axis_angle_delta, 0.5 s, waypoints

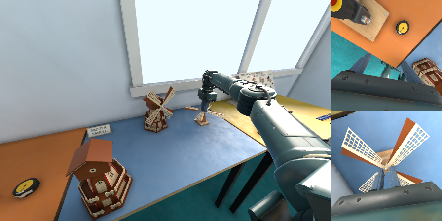R 587 -494 107, 0 0 -100, -100 2 0, 16. L 385 360 171, 0 -1 -100, 35 -94 1, 87. Base. Camera 113 -35 449, 80 -33 -50, -38 -92 0

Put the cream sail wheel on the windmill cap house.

right position: 0.1 0.0 -0.1; rotation: -0.96 0.27 -0.02 0.5; gripper: 0.0
left position: 0.0 0.0 0.0
